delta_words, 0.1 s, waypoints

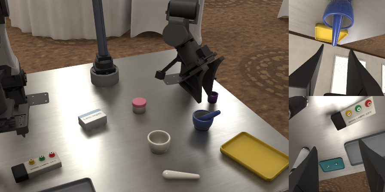R -299 455 556, 4 100 -5, 96 -2 27, 75. L 167 480 766, 53 70 -47, 68 -2 73, 46. Camera 581, 1 53 85, 100 -1 0

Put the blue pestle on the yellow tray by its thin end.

R right 0 L right 16 down 11 near 13 tipaway 1
